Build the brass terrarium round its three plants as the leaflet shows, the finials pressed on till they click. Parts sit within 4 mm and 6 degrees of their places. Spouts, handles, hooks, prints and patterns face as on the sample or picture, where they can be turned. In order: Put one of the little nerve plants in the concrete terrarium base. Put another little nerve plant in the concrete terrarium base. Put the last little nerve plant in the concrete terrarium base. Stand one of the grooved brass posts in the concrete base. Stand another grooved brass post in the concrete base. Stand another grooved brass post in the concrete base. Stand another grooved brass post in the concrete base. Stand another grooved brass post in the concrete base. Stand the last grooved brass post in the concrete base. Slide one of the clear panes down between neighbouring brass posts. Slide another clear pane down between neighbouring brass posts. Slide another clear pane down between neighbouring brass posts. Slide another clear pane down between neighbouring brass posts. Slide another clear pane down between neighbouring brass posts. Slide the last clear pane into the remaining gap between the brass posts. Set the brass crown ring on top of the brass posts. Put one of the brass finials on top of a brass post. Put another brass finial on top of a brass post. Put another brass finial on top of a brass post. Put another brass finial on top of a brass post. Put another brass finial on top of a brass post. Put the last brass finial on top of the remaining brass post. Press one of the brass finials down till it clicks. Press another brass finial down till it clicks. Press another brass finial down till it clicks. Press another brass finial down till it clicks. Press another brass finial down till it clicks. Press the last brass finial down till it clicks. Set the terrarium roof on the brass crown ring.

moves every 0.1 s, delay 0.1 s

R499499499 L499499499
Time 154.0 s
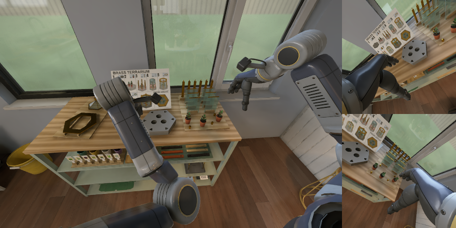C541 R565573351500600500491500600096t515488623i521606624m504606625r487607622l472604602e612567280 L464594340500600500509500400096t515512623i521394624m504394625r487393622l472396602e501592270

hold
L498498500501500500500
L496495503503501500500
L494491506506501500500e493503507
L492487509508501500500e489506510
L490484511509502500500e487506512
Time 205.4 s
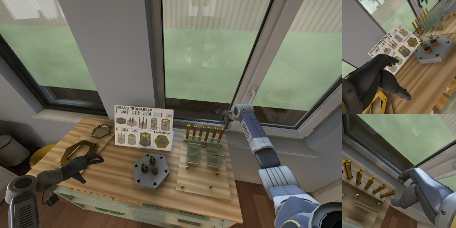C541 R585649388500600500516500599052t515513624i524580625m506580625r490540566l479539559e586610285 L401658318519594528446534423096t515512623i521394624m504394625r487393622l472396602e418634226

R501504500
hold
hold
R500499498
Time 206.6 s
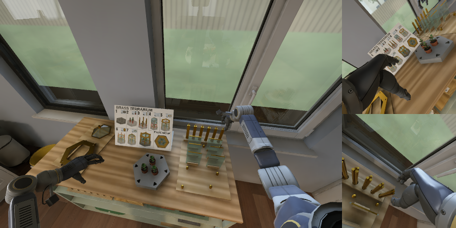C541 R586651389500600500517500599052t515513624i524580625m506580625r490540566l479539559e585610285 L401658318519594528446534423096t515512623i521394624m504394625r487393622l472396602e418634226

hold
hold
R501506498t500505500i500495500m500495500
R502514498501500500500
R502523499t500505500i500495500m500495500
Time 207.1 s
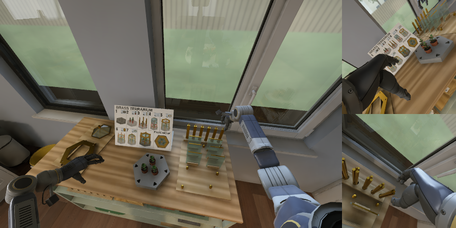C541 R586652389500600500516500599050t515514624i524579625m506579625r490540566l479539559e585611285 L401658318519594528446534423096t515512623i521394624m504394625r487393622l472396602e418634226

R501527499t500504500i500495500m500495500
R500524499t500504500i500495500m500495500
R500517499t500504500i500495500m500495500
R500508499t500505500i500495500m500495500
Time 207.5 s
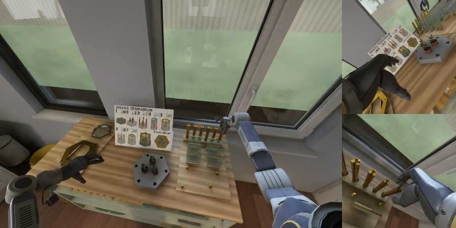C541 R586662389500600500516500599037t515520625i524572625m506572625r490540566l479539559e583613284 L401658318519594528446534423096t515512623i521394624m504394625r487393622l472396602e418634226

R500502498t500505500i500495500m500495500
Rt500505500i500495500m500495500
Rt500505500i500495500m500495500
Rt500505500i500495500m500495500
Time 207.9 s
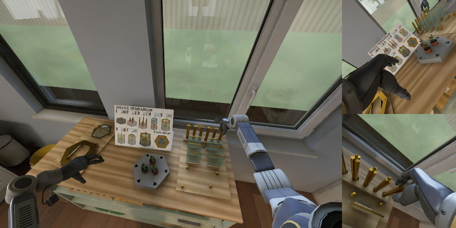C541 R586665389500600500516500599024t515526625i524565625m506565625r490540566l479539559e582614284 L401658318519594528446534423096t515512623i521394624m504394625r487393622l472396602e418634226

Rt500505500i500495500m500495500
Rt500505500i500495500m500495500
Rt500505500i500495500m500495500
Rt500505500i500495500m500495500
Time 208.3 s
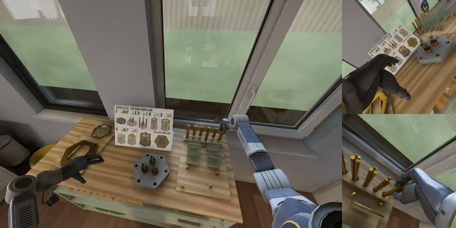C541 R586665389500600500517500599012t515532625i524559626m506559625r490540566l479539559e582614284 L401658318519594528446534423096t515512623i521394624m504394625r487393622l472396602e418634226

Rt500501500i500494500m500495500
Ri500500499m500494499
R500500499t500507498i499497499m500498499
Rt501516495i499495498m500496497r500500498l500500499
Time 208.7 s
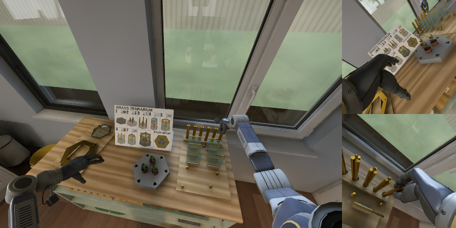C541 R586665389500600500517500599008t515532625i524556626m506554626r490540566l479539559e582614284 L401658318519594528446534423096t515512623i521394624m504394625r487393622l472396602e418634226

Rt502523492i498490497m500493496r500500497l501500497
Ri498489496m500491495
Rr500500497l501501497
Rt501518494i497490496r500500497
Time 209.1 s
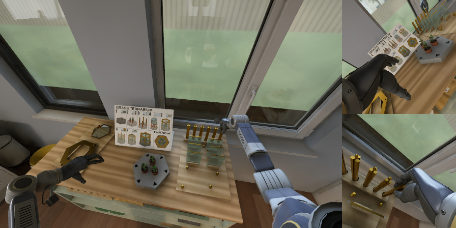C541 R586665389500600500517500599004t515536624i525556626m507555625r490540563l479539557e582614284 L401658318519594528446534423096t515512623i521394624m504394625r487393622l472396602e418634226

R500498499t501516495i497491497m499493497l500500498
R500496499t501514495i497492497m499494497r500500497l500500498
R500491499l500500498
R501485499t501512496r500501497l500501498
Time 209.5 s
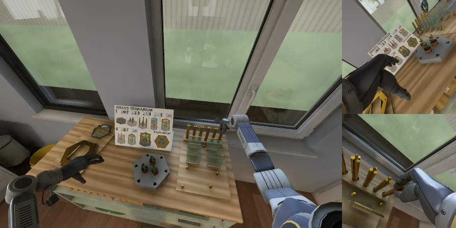C541 R586664389500600500516500599004t515536624i525556626m506555625r491540560l479540554e583614284 L401658318519594528446534423096t515512623i521394624m504394625r487393622l472396602e418634226

R501478499i498492497m500495497l500501498
R500471498t501512496i498493497m500495498e508492503
R497463497t501511496r499501499l500501499
R494457495r499501499
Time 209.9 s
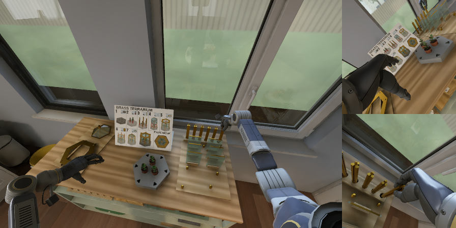C541 R586656388500600501517499599005t515536624i524556626m506555625r491541557l479541552e585612284 L401658318519594528446534423096t515512623i521394624m504394625r487393622l472396602e418634226

R489453491499499500500t501511497
R483453487499498500500r500501499
R474457483499497500500
R468462479499496500500e502496502
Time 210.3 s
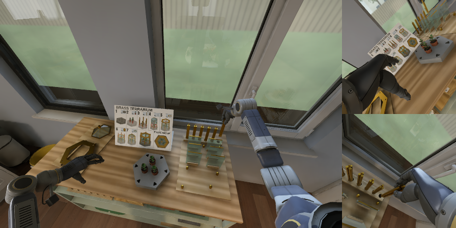C541 R580634384500600500515500599005t515536625i524556626m506555625r490542556l478542551e587609285 L401658318519594528446534423096t515512623i521394624m504394625r487393622l472396602e418634226

R461470476498495500500e500498502
R457477474498495501500e496500503
R453484473498495501500e492503503
R452490474498494500500e490503504
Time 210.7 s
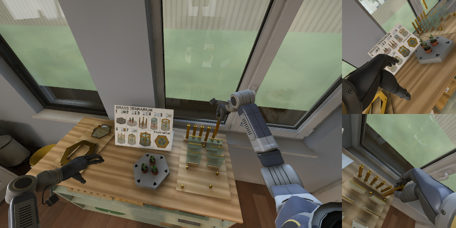C541 R563622374500600499508501600005t515536625i524556626m506555625r490542556l478542551e586610286 L401658318519594528446534423096t515512623i521394624m504394625r487393622l472396602e418633226

R451495475497494500500e488503506
R450497476497495501500e486503507
R449500477498495501500e484503508
R449502479498494500500
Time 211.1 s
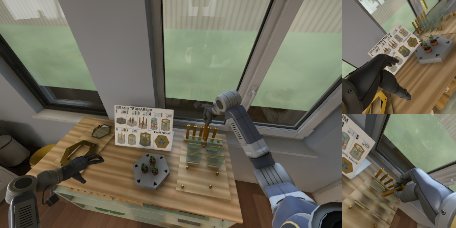C541 R542620364500600495500505600005t515536625i524556626m506555625r490542556l478542551e580611288 L401658318519594528446534423096t515512623i521394624m504394625r487393622l472396602e419634226

R450504480498494500500
R449506481498494500500
R449507483498494500500
R449507484498495500500e477497512
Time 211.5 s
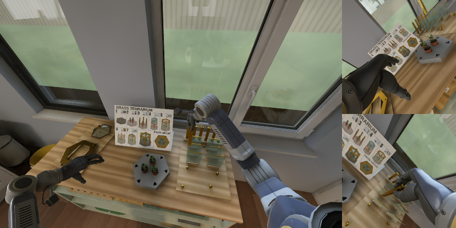C541 R522622357501600493492507599005t515536625i524556626m506555625r490542556l478542551e574612291 L401658319519594528446534423096t515512623i521394624m504394625r487393622l472396602e419634226

R449507486499495500500e476495512
R448507487499495501500e473495512
R448508488498495501500e470494512
R448508490498494500500e468492512
